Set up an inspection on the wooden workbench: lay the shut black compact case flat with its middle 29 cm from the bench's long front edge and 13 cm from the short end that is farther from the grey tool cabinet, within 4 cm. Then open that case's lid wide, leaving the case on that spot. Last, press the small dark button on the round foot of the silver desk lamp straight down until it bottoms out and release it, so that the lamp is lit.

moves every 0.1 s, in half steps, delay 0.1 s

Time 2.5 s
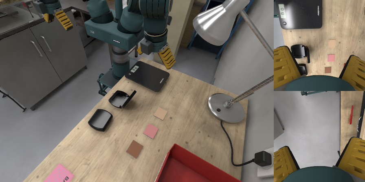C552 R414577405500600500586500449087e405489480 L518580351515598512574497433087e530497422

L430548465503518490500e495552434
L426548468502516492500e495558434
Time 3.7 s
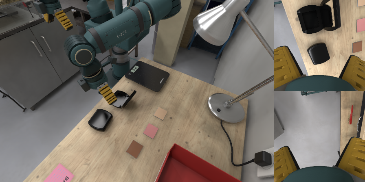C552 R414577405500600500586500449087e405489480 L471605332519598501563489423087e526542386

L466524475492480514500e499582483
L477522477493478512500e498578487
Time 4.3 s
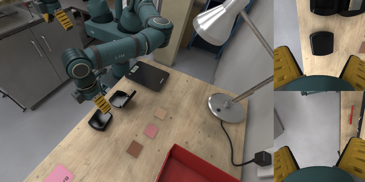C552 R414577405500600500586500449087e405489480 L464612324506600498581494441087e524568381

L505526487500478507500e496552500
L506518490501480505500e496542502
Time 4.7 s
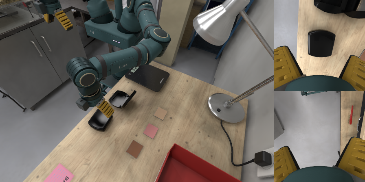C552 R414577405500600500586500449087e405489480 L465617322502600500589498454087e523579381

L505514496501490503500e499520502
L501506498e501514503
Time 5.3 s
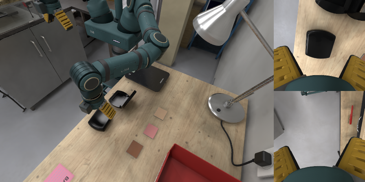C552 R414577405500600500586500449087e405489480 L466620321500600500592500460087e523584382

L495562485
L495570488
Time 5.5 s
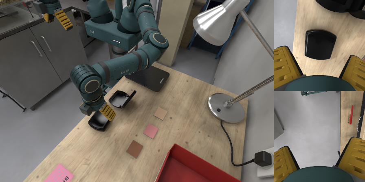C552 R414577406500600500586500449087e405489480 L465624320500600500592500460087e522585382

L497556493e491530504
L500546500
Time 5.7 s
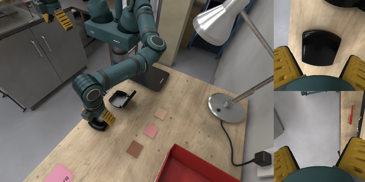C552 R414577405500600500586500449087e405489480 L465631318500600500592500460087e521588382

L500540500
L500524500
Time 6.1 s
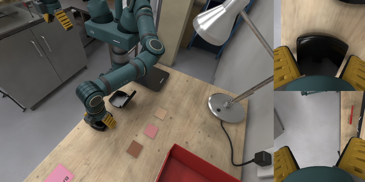C552 R414577405500600500586500449087e405489480 L465638318500600500592500460087e520592382

L500500500500500500468
hold
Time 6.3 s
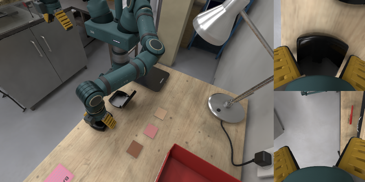C552 R414577405500600500586500449087e405489480 L465638318500600500592500460087e520592382

hold
hold
hold
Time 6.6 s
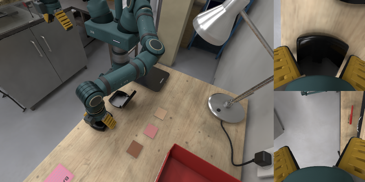C552 R414577405500600500586500449087e405489480 L465638318500600500592500460085e520592382

hold
L500498500
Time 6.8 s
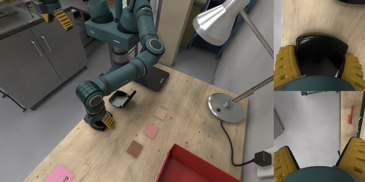C552 R414577405500600500586500449087e405489480 L465638319500600500592500460076e520592382

L500490500
L500482500
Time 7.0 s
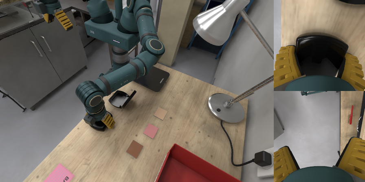C552 R414577405500600500586500449087e405489480 L465638319500600500592500460075e520592382

L500474500
L500466500
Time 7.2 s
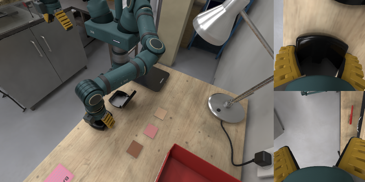C552 R414577405500600500586500449087e405489480 L465636319500600500592500460075e520591382

L500462500e499488497
L500464500
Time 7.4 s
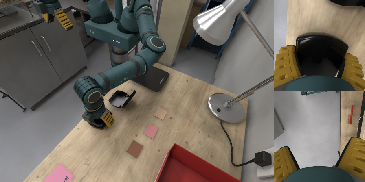C552 R414577405500600500586500449087e405489480 L465632318500600500592500460075e521589382

L500480500
hold
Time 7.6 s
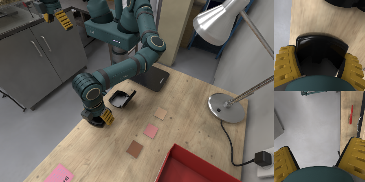C552 R414577405500600500586500449087e405489480 L465628319500600500592500460075e520588382

hold
L534498485500504500500
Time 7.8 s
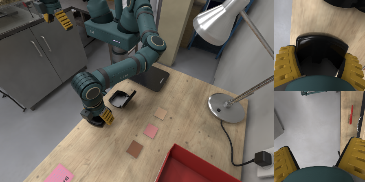C552 R414577405500600500586500449087e405489480 L465628319500600500592500460075e521587382

L568496471500508500500
L589494464500510500500e534490506
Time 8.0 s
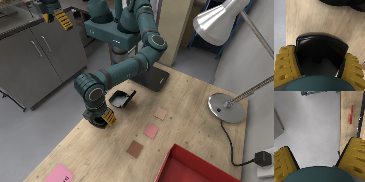C552 R414577405500600500586500449087e406489480 L470628316500600500591500458075e522587382

L588496466500512500500e529492506
L586496469500510500500e527490505
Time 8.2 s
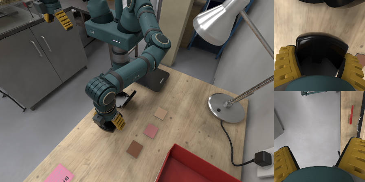C552 R414577405500600500586500449087e405489480 L479627313500600500589500454075e525586382

L587494475498508499500e534488509
L594496491498506499500e551494516
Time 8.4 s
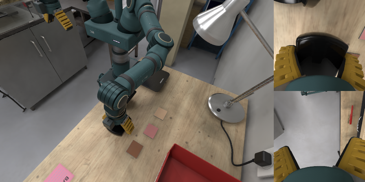C552 R414577405500600500586500449087e405489480 L488627309500600500587500451075e528584383

L596498511500504500500e566504525
L591500535
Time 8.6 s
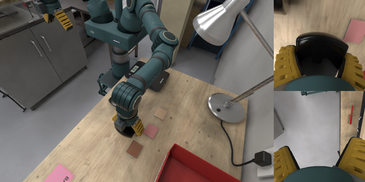C552 R414577405500600500586500449087e405489480 L499626309500600500586500449075e533584384

L580500557
L570500574e596512557
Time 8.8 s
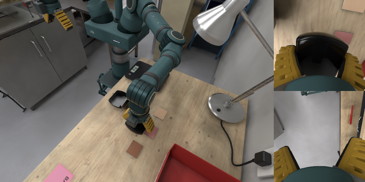C552 R414577405500600500586500449087e405489480 L508626313500600500586500449075e542585388

L561502585e590516563
L556504587e583516568
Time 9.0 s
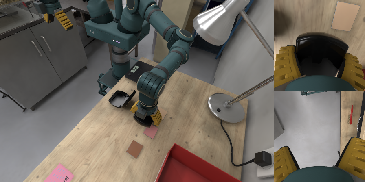C552 R414577405500600500586500449087e405489480 L515626322500600499586499449075e553586394

L557502585e581494571
L563502582e579478575
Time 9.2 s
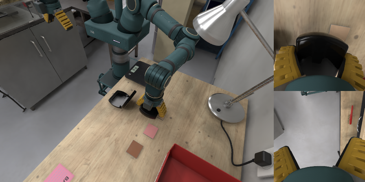C552 R414577405500600500586500449087e405489480 L522627331500600499586499449075e562587402

L568502578e571482577
L573504573e562492579
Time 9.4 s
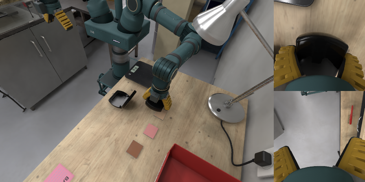C552 R414577405500600500586500449087e405489480 L529627340500600499586499449075e571585410

L577504569e556498582
L580502566e548498580
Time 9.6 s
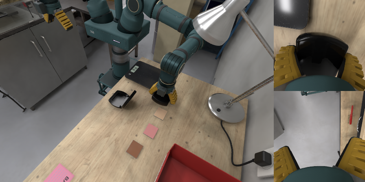C552 R414577405500600500586500449087e405489480 L537627348500600499586500449075e578584418

L580502566e543500584
L578504565e539494586
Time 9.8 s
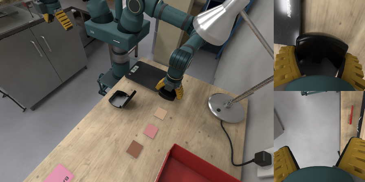C552 R414577405500600500586500449087e405489480 L546628355500600500586500449075e584584427

L574506563e533494582
L569514557e525500575
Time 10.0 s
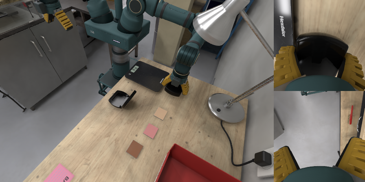C552 R414577405500600500586500449087e405489480 L554628362500600500586500449075e588584437

L554522546e515510560
L532532528
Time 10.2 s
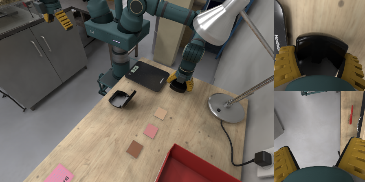C552 R414577405500600500586500449087e405489480 L561630368500600500586500449075e591584445

L513538510
L502534501
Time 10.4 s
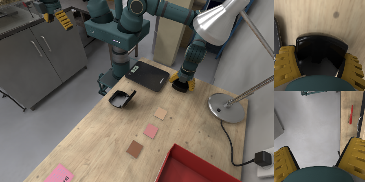C552 R414577406500600500586500449087e405489480 L564634370500600500586500449075e592585450

L500524500500500500510
L500514500
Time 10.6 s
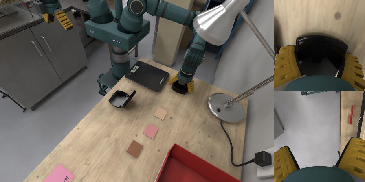C552 R414577405500600500586500449087e405489480 L564637370500600500586500449075e591587450

hold
L498500499
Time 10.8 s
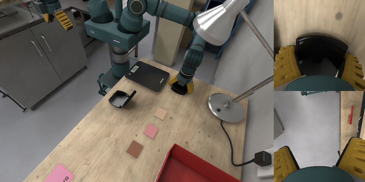C552 R414577405500600500586500449087e405489480 L564638370500600500586500449077e591587450

hold
hold
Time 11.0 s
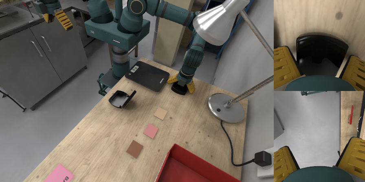C552 R414577405500600500586500449087e405489480 L564638370500600500586500449087e591587450

hold
hold
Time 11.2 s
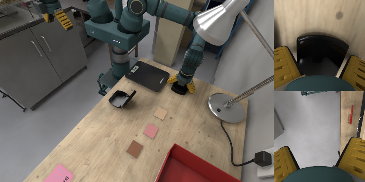C552 R414577405500600500586500449087e405489480 L564638370500600500586500449087e591587450

R544512493496504495460 L503496507497500493500
R586526484492508490460 L506492510493500489500
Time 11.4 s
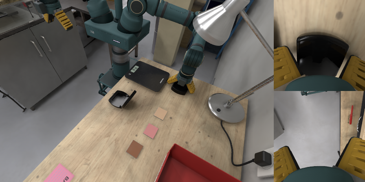C552 R415577405500600499586499448087e405489480 L564638370500600500586500449087e591587450

R605530483490510489460 L507492511491500488500e505494519
R606530482489510487500 L507492511493500489460e504494516
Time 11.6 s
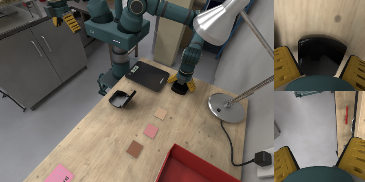C552 R426580403504600496584494446087e408489478 L564637372505600497586494449087e592586452

R605532483488510486500 L503494507495500492460e503496511
R601530483489510487460 L501498503499500497460
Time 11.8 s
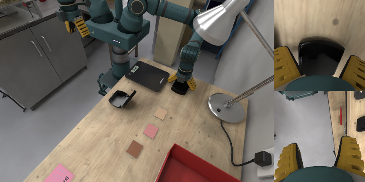C552 R437584401509599492581488443060e412490475 L565636373509599494585489449087e592586453

R605530481489510487460
R607530480489510487466 L500502500500500500460
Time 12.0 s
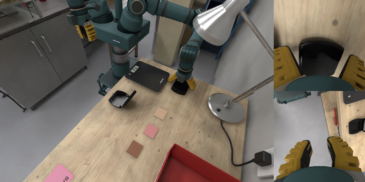C552 R448587399513598488578482440026e416491472 L565636373510599494585489449079e592585454

R604530482489510487500 L500502500500500500460
R604530482487510487500 L500502500500500500490
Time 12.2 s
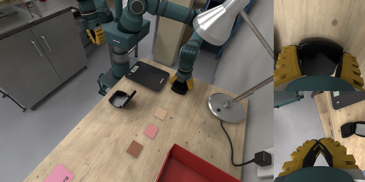C552 R460590397517597484575477438000e421493468 L565636373510599494585488449072e592585454

R602528481488510488500 L500502500502500501490
R605530481489508487500 L500502500501500503490
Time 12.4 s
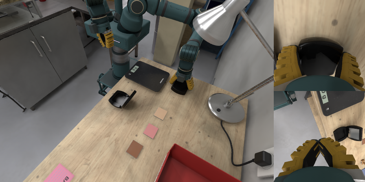C552 R471594395520596479572471437000e428494465 L565636373510599494585488449071e592585454

R605530481489508487500 L503502499505500508500
R604530482489510487500 L503500499508500514500
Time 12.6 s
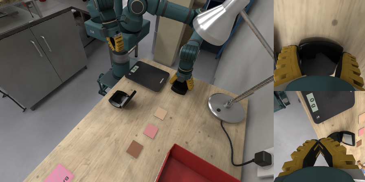C552 R482597393524594475568465436000e435497462 L565636373509599494585489449071e592585454

R604530482487510487500 L504500498510500518500
R605530481487510487500 L504502498510500518500
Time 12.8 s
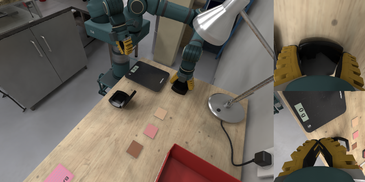C552 R493600392527592470564460434000e442500460 L565635373504600497586495449071e592585453

R603532480488510488500 L504502498510500518500e497512493
R599534478490508489500 L503504499510500518500
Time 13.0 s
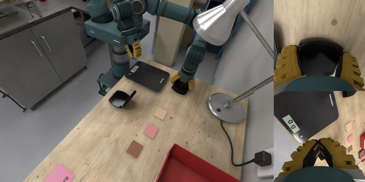C552 R504603389530589465560454434000e451503459 L566635372498600501586502449071e592585453

R592538474492506490500 L503504499510500518500
R585542471494504494500 L504506498512500519500
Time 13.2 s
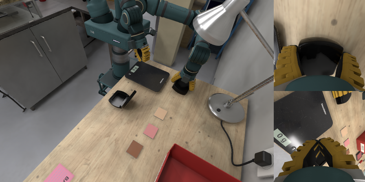C552 R515607387532587462556450434000e459508457 L566634372493600504586508449072e592586452

R578548467496504495500 L504506498512500519500
R572550466 L504506498510500518500
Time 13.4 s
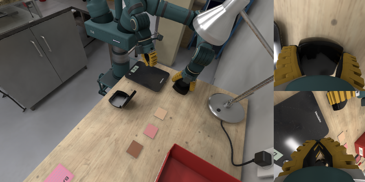C552 R524612384533585460554448434000e467515456 L566633372486599508585516449072e592586451

R563548468 L503508499507500511500
R559546468 L500510500
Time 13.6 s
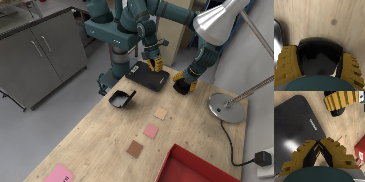C552 R531618381533585459553447434000e473522454 L567633372481598511584522450072e591586450

R550540471
R544538473
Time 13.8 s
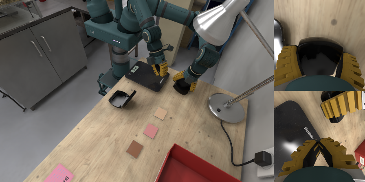C552 R537622378533585459553447434000e478530452 L567633372481598511584522450072e591586449

R539532474
R534528478
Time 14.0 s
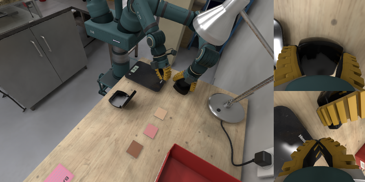C552 R542626375533585459553447434000e481537451 L567633372481598511584522450072e591586449

R522516487
R508506495
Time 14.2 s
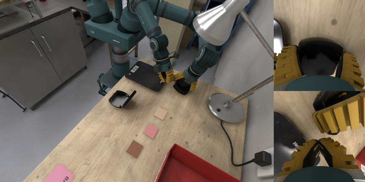C552 R545629373533585459553447434000e483543450 L567633372481598511584522450072e591586449

hold
hold
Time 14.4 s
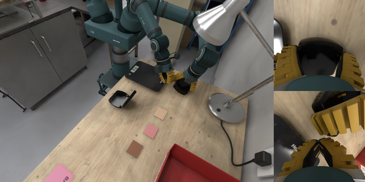C552 R545629373533585459553447434000e484545450 L567633372481598511584522450072e591586449

hold
hold
R502502497
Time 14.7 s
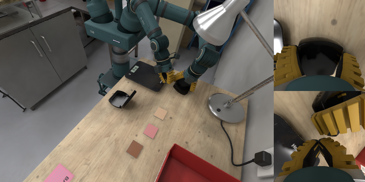C552 R545629373533585459553447434000e484545450 L567633372481598511584522450072e591586449

hold
hold
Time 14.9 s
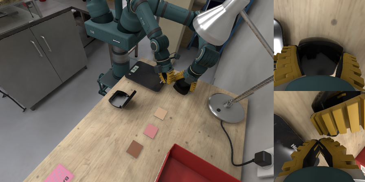C552 R546629373533585459553447434000e484545449 L567633372481598511584522450072e591586449

hold
R501500498 L500512500e501494498
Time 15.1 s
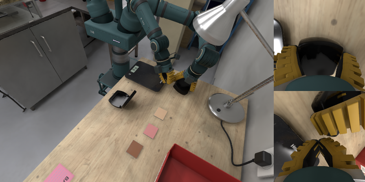C552 R545629372533585459553447434000e484545449 L567633372481598511584522450072e591586449

Le505464496
Le506438494
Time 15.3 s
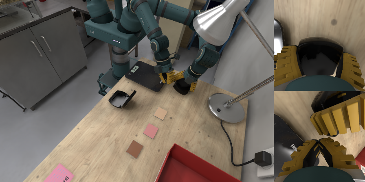C552 R546629372533585459553447434000e484545449 L567633372481598511584522450072e592585449

Le503424490
L501502498500500500500e499502497
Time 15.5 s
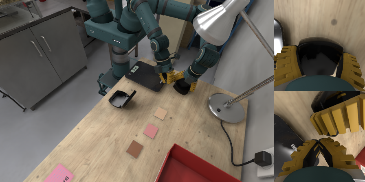C552 R546629372533585459553447434000e484545449 L567633372481598511584522450072e592578449

Le499538506
L500504500502500501490
